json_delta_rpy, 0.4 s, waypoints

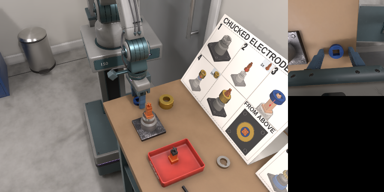R 475 1 17, 0 0 -100, -99 -10 0, 62. Base. Camera 1122 -184 712, -67 22 -71, 31 95 -1

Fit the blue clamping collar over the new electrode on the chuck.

{"arm": {"position": {"x": -1.1, "y": -0.1, "z": -0.4}, "rotation": {"roll": 0.0, "pitch": 0.0, "yaw": -0.5}, "grip": 0.20}}
